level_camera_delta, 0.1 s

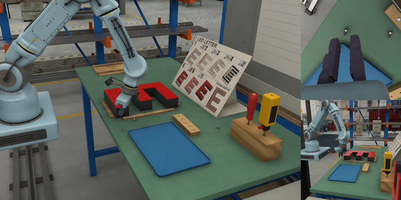R -105 538 1055, -28 96 7, 24 0 97, 16. Base. Camera 622, 0 42 91, 100 -1 0

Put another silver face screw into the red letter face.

R501512499494535484500 B500500500
